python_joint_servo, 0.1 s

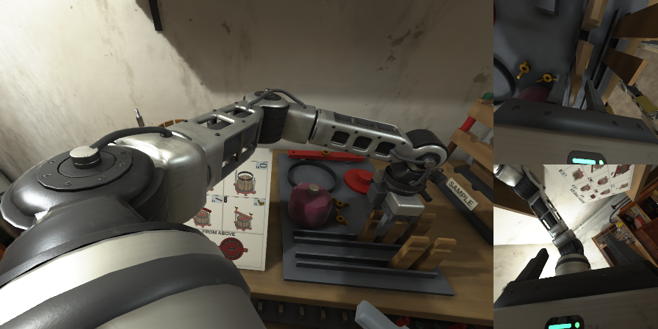R joints -11 11 -28 141 -90 71 66, 168 60 273, -25 96 11, -50 -3 -86, 110. L joints 82 32 -92 79 -96 83 10, 517 162 106, 0 0 -100, -61 -79 0, 36. Torso joints 476. Base. Head 57 38. Camera 87 73 522, 43 66 -61, 84 -54 0
right.servo_j([-0.185, 0.195, -0.483, 2.457, -1.570, 1.248, 1.148])
right.gripper.move(0.110)
left.servo_j([1.429, 0.555, -1.600, 1.385, -1.668, 1.443, 0.178])
left.gripper.move(0.036)
torso.move(0.476)
base.move(0.000, 0.000, 0.000)
head.move(0.999, 0.661)

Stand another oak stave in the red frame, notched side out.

left.servo_j([1.429, 0.556, -1.600, 1.383, -1.668, 1.443, 0.175])
left.gripper.move(0.000)
